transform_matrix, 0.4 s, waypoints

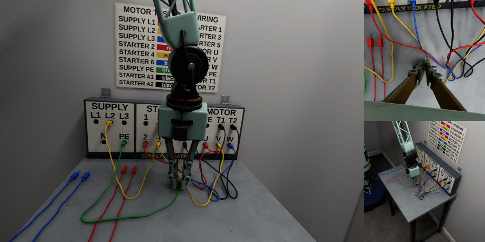R 625 -488 28, 14 3 -99, 21 -98 0, 12. Base. Camera 155 -617 337, 93 27 -24, 29 -95 7
matrix: 0.968 0.209 0.137 0.625 0.208 -0.978 0.028 -0.488 0.140 0.002 -0.990 0.028; gripper: 0.012
base: 0.000 0.000 0.000

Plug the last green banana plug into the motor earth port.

matrix: 0.968 0.210 0.138 0.606 0.208 -0.978 0.027 -0.492 0.140 0.002 -0.990 0.045; gripper: 0.000
